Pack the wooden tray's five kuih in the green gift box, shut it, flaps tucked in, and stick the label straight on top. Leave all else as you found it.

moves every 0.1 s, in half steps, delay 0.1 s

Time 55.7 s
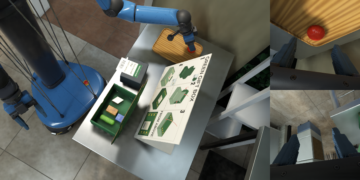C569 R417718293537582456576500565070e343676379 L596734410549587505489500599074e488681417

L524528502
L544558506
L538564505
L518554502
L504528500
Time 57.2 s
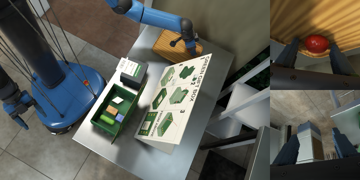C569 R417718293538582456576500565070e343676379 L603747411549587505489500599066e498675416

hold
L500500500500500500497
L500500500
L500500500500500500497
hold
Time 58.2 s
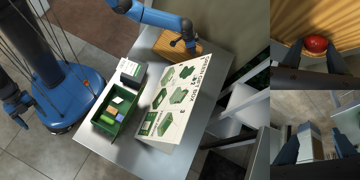C569 R417718293537582456576500565070e343676379 L603747411549587505489500599051e498675416

hold
L500500500500500500497
hold
L500498500500500500497
hold
L498500500500500500497
hold
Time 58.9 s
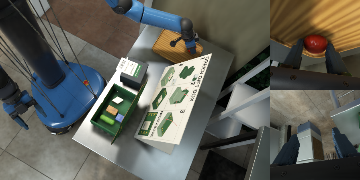C569 R417718293537582456576500565070e343676379 L603747411549587505489500599046e498675416

hold
L498460500
L490424495500502498500
L462422478501506492500
L429438462501510488500
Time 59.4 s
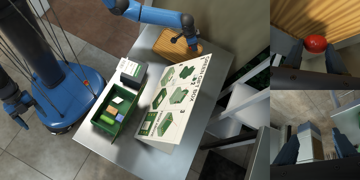C569 R417718293537582456576500565070e343676379 L600735409551586504491500600046e490680416

L408452450501512486500
L399464445501514484500
L395474440501514484500
L395478438499514486500
L398478433499514488500
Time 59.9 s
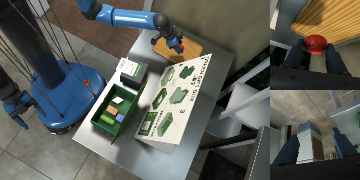C569 R417718293537582456576500565070e343676379 L572725394563578498504500600046e459690418

L400478429499514490500
L405480421499512494500
L407482415500510496500
L410486412500512500500
L410488412500514504500
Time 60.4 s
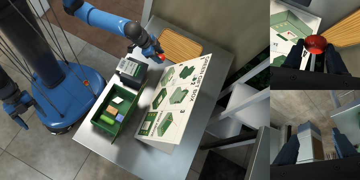C569 R417718293537582456576500565070e343676379 L545720373566574491514500599046e443691424

L405490413500518504500
L403494417500522504500
L410500412501524508500
L419508400501524512500
L438518388503522514500
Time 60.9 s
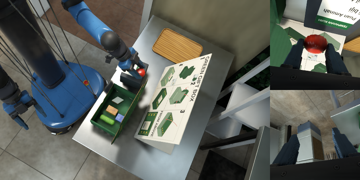C569 R416718293537582456576500565070e343676379 L521719349559578479533500594046e444691426

L454526381507520517500
L469530377507518517500
L477530379506516519500
L485520420505510512500
L493506469501506506497
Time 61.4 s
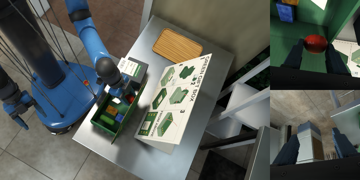C569 R417718293537582456576500565070e343676379 L512727320545587477546499589046e454690405

hold
hold
L500500500
hold
hold
